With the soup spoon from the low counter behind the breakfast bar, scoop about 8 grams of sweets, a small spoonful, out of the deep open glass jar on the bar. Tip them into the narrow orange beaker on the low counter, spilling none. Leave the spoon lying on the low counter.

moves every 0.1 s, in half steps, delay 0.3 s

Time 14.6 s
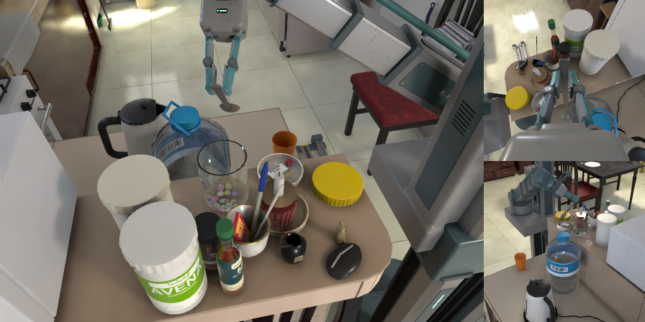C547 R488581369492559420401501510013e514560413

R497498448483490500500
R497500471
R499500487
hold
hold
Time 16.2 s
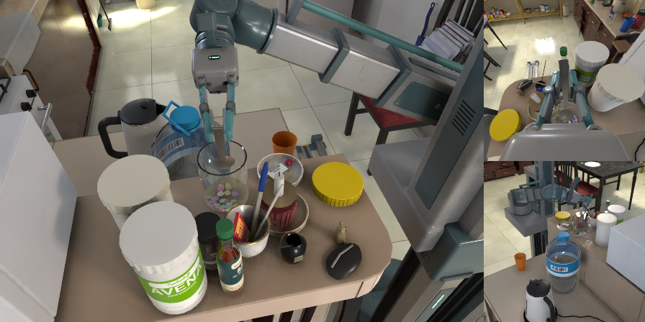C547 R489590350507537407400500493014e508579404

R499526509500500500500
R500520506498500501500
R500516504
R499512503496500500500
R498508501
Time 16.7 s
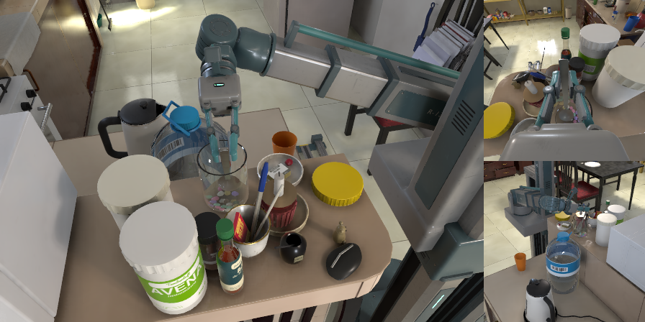C547 R489602353508535407400500491014e508591406

R496504501496500500500
R492502501496500500500
R487500501496500500500
R482500498
R481498497
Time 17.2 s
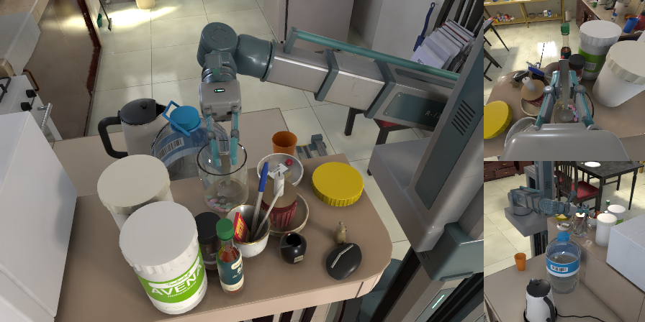C547 R489605353508532406400500491014e508594407

R486500497506500500500
R492504497513500501500
R501506497518500502500
R506510498520500503500
R510510498520500501500
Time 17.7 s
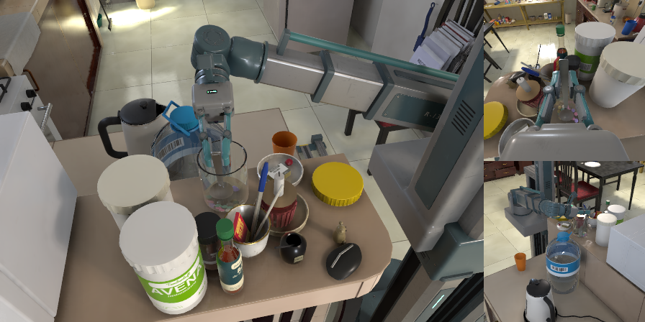C547 R486605353508531405400500491014e505594407

R510510498520500501500
R508506499518500502500
R507502497513500501500
R504496494512500502500
R503492492509500501500
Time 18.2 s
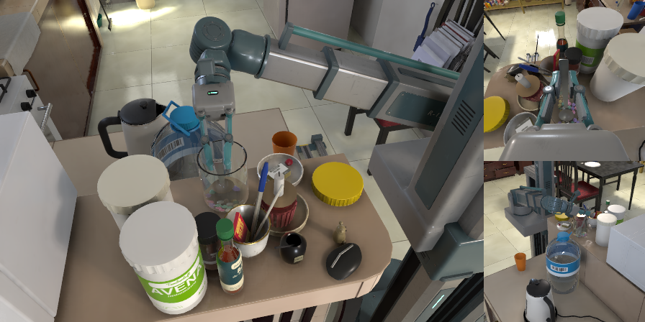C547 R487607353508545411400501491014e506589404

R502486488512500502500
R501482487513500501500
R501478480518500502500
R501478476520500501500
R503478469525500503500
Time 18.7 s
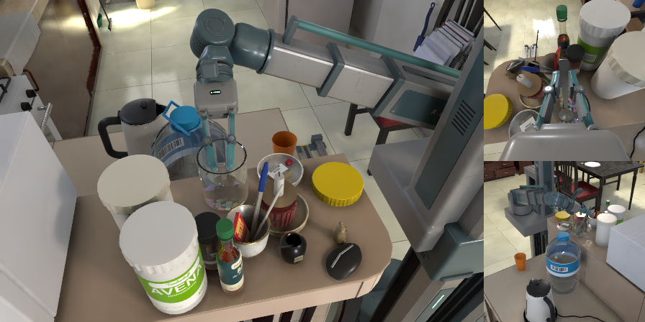C547 R488606351507553416400500491014e507585401

R504482466529500502500
R504486466531500503500
R504492466533500502500
R503496469534500504500
R503500469534500504500
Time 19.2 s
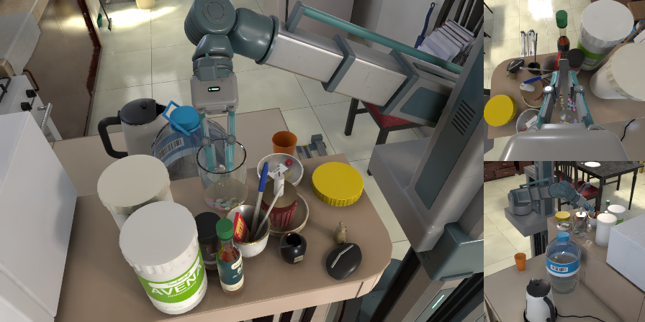C547 R488601345506567426400500491014e507574391

R502504471531500503500
R502504482522500502500
hold
hold
hold
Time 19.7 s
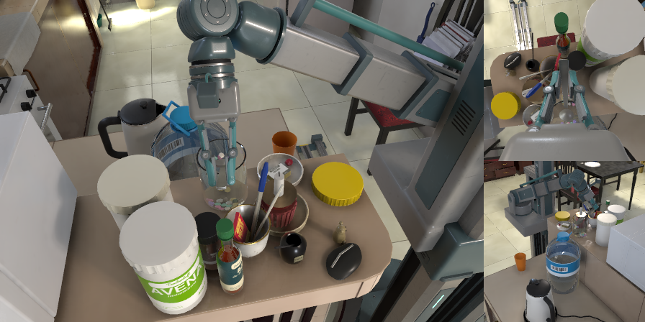C547 R489601338505584446400500492014e508565375

hold
hold
hold
hold
hold
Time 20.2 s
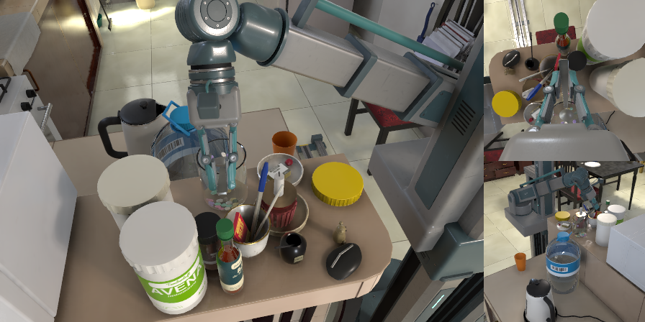C547 R489601337504586450400500492014e508563372

hold
hold
hold
R500498504496500500500
R499496509488500498500
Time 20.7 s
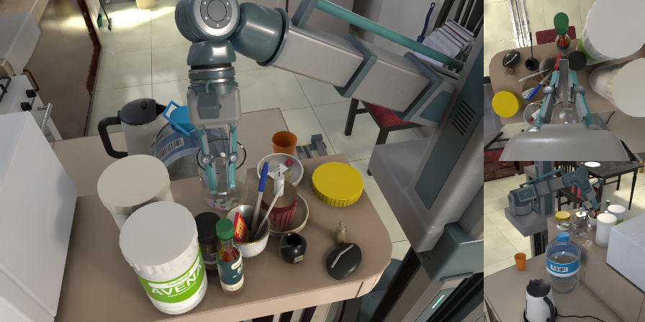C547 R489601337504586450400500492014e508563372

R497492519478500498500
R496490527466502496500
R494490539460502496500
R495492543457500495500
R496494545455500496500
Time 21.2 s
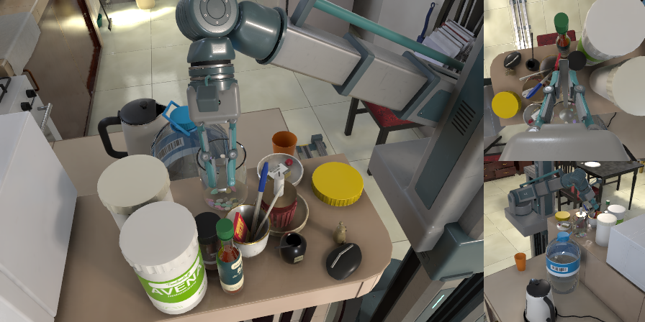C547 R489600339505583444400500491014e508565376

R496494540457500495500
R498482527464500497500
R499468509473500498500
R500450496480500499500
R502442488487500499500
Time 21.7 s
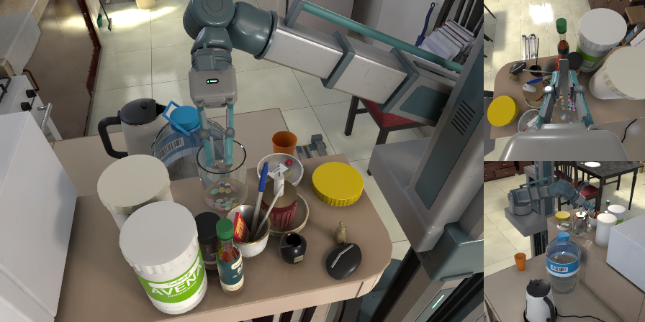C547 R488598348507560420400501492014e507575395

R500448489491500499500
R500462494
R500478496
hold
R502498499498500501500
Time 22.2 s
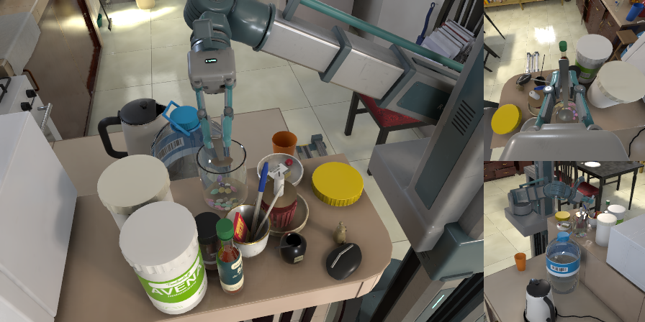C547 R488588348507547412400501492014e506572399

hold
hold
R498500501
R497500503 B500500501
R495500510500502500500 B500500504
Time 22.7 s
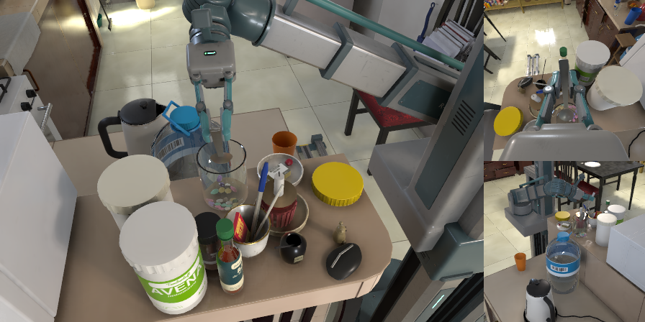C547 R488586347507546411400501492014e506571399

R494500517500504500500 B500500507
R492500524500506500500 B500500510
R491500531502506499500 B500500513
R489500538502506499500 B500500516
R488500543500508500500 B500500517
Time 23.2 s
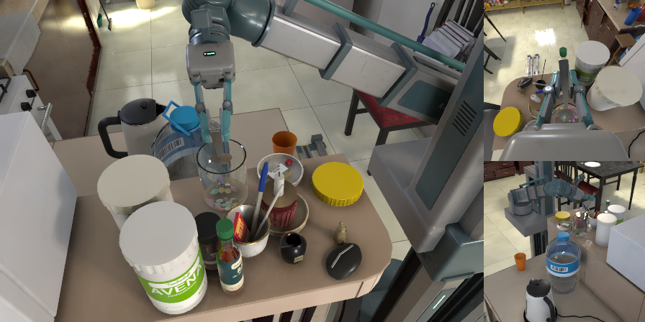C547 R488586347507545411400501492014e506571399

R485500549500510500500 B500500519
R484500554500510500500 B500500520
R484500555500510500500 B500500522
R483500557500510500500 B500500522
R482500557500510500500 B500500523
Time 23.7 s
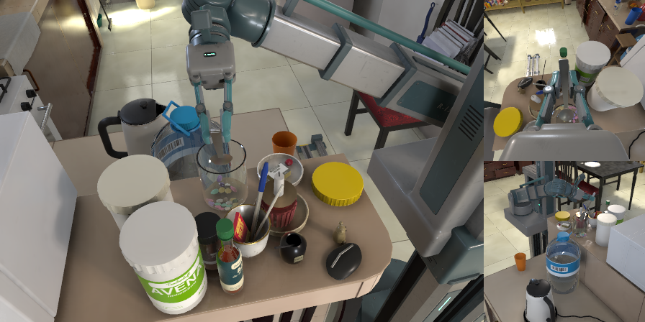C547 R488586347508546411400501492014e506571399

R482500558500510500500 B500500522
R483500558500512500500 B500500522
R483500555500512500500 B500500521
R486500552500510500500 B500500520
R486500547500508500500 B500500518
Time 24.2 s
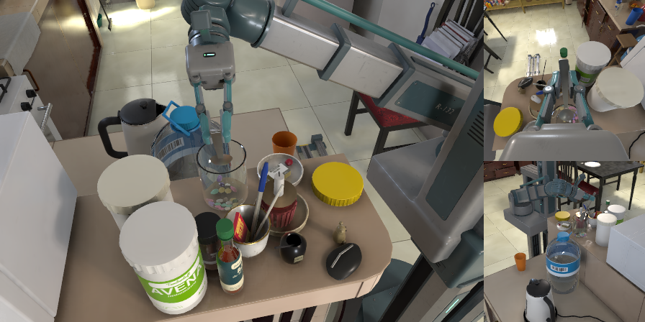C547 R488586347508546411400501491014e506571398

R487500543500508500500 B500500516
R488500536500506500500 B500500514
R490500532500506500500 B500500512
R491500525 B500500509
R494500517500504500500 B500500506
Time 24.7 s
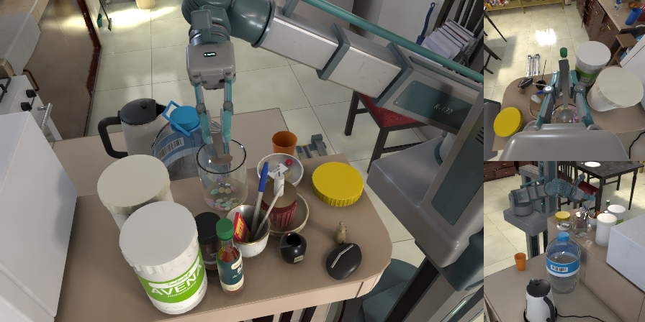C547 R488586347508545411400501492014e506571399

hold
R498500504
hold
hold
hold
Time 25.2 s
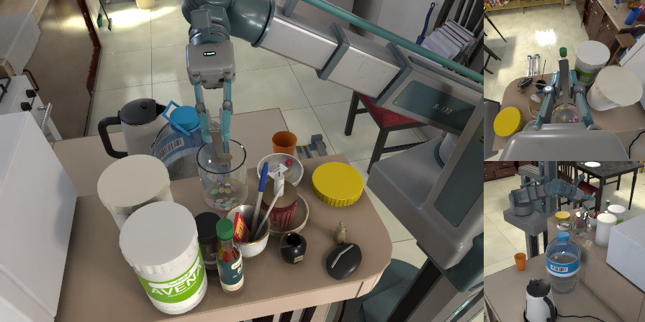C547 R488586347508545411400501492014e506571399

R500502500
R498508504498500500500
R499518506494500501500
R496536515488500499500
R494554521484500498500
R495564523486500498500
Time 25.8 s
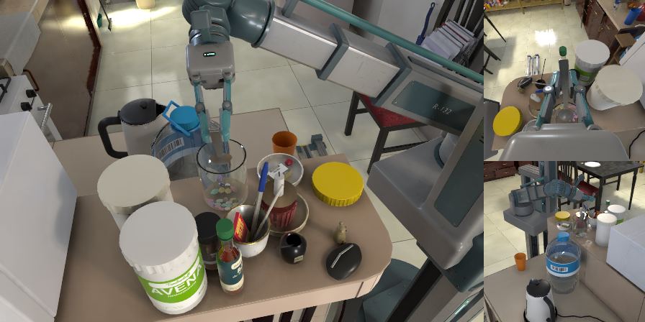C547 R488587348507545411400501492014e506571400

R497564523490500499500
R498550516
R499538512498500500500
R499526508
R499520506498500500500
